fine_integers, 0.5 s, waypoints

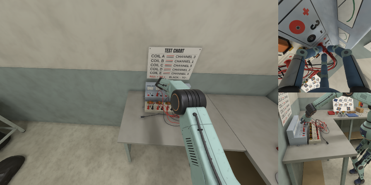R 720 -82 107, 32 -66 -68, 31 -61 73, 17, tips 0 -16 147, 15 8 147, -15 7 148. Base. Camera 57 215 691, 75 5 -66, 6 -100 0
71983,-8209,10727,22728,5364,2226,1718,0,-1558,14657,1494,847,14748,-1531,740,14757,0,0,0

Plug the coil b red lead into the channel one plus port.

71973,-8228,11122,22748,5364,2225,1539,0,-1483,14670,1374,744,14662,-1351,743,14639,-11,-2,1
